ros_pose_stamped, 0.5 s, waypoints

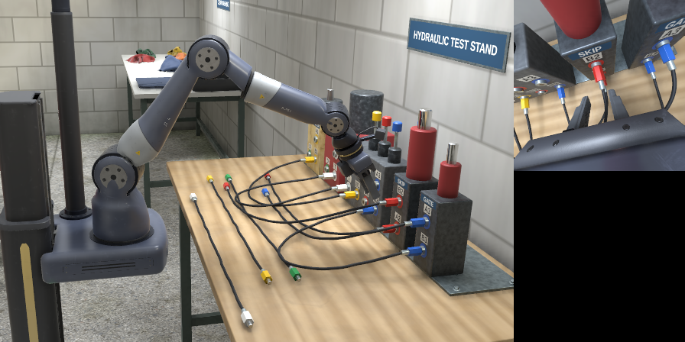R 691 -125 167, 50 1 -87, 1 -100 0, 36. Base. Camera 50 -1508 694, 23 93 -30, 97 -23 2
pose: {position: {x: 0.6910, y: -0.1246, z: 0.1672}, orientation: {x: -0.966, y: -0.006, z: -0.259, w: 0.003}}
gripper: {position: 0.0359}
base: {forward: 0.0000, left: 0.0000, turn_left: 0.000}

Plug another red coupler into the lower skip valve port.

pose: {position: {x: 0.5912, y: 0.0138, z: 0.1789}, orientation: {x: -0.951, y: -0.171, z: -0.254, w: 0.044}}
base: {forward: 0.0001, left: 0.0000, turn_left: 0.000}
